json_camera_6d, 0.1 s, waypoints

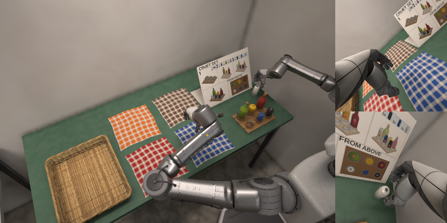R 619 -190 1502, 2 63 78, -9 -77 63, 59, tips 12 13 134, 24 89 135, 7 89 136, -11 89 132. L 140 61 1159, 2 63 78, 34 73 -60, 69, tips 12 -8 134, 25 -93 136, 6 -93 135, -11 -95 132. Base. Camera 1165, -1 -63 -78
{"right": {"position": [0.619, -0.190, 1.502], "rotation": [-0.996, 0.081, -0.041, -0.089, -0.773, 0.628], "gripper": 0.059, "thumb": [0.012, 0.013, 0.134], "index": [0.024, 0.089, 0.135], "middle": [0.007, 0.089, 0.136], "ring": [-0.011, 0.089, 0.132]}, "left": {"position": [0.140, 0.061, 1.159], "rotation": [0.940, -0.274, 0.202, 0.340, 0.727, -0.597], "gripper": 0.069, "thumb": [0.012, -0.008, 0.134], "index": [0.025, -0.093, 0.136], "middle": [0.006, -0.093, 0.135], "ring": [-0.011, -0.095, 0.132]}, "base": [0.000, 0.000, 0.000]}

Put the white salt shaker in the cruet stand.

{"right": {"position": [0.619, -0.184, 1.509], "rotation": [-0.996, 0.081, -0.041, -0.089, -0.773, 0.629], "gripper": 0.052, "thumb": [0.014, 0.021, 0.134], "index": [0.024, 0.085, 0.135], "middle": [0.007, 0.087, 0.136], "ring": [-0.011, 0.085, 0.132]}, "left": {"position": [0.139, 0.061, 1.159], "rotation": [0.944, -0.264, 0.198, 0.329, 0.730, -0.598], "gripper": 0.069, "thumb": [0.012, -0.008, 0.134], "index": [0.025, -0.093, 0.136], "middle": [0.006, -0.093, 0.135], "ring": [-0.011, -0.094, 0.132]}, "base": [0.000, 0.000, -0.001]}
